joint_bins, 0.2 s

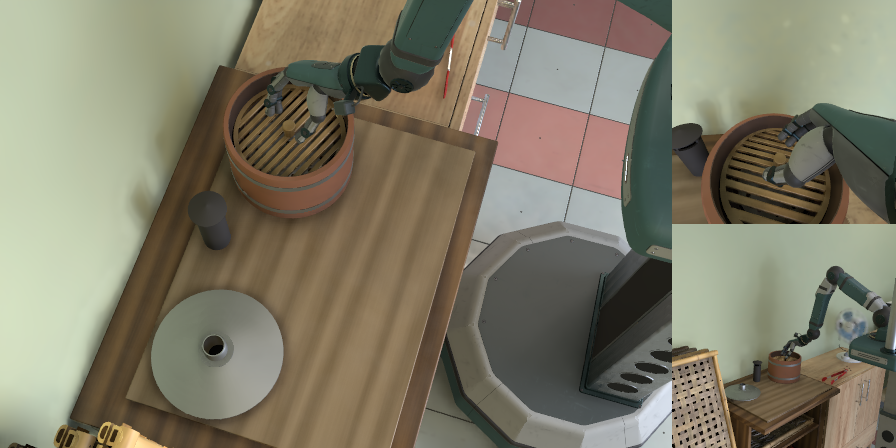R joints -3 53 116 -37 46, 618 61 159, 29 45 -85, 84 -54 0, 47, tips 15 16 125, 21 78 126, 4 78 126. Torso joints 854. Camera 370 659 1331, 10 -36 -93, -96 -28 0

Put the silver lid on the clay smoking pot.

119 114 132 139 128 145 128 128 128 128 128 128 128 128 128 128
